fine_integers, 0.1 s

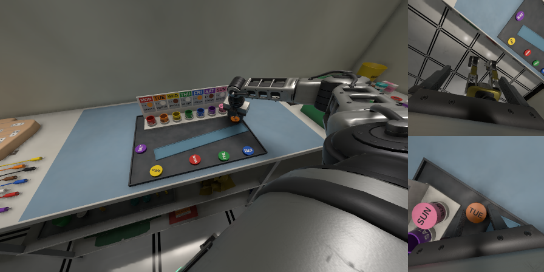R 455 -510 21, 14 -31 -94, -92 -40 0, 51. L 305 154 373, 0 0 -100, 0 -100 0, 110. Base. Head -37 46. Camera 105 -48 462, 56 -42 -72, -60 -80 0
45473,-51017,2136,24422,-15994,4341,5061,30496,15377,37334,31407,17,7,11000,0,0,0,-6398,8001

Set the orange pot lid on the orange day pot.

45476,-51022,2132,24422,-16001,4342,3961,30495,15376,37327,31407,16,6,11000,17,-3,4,-6382,7993
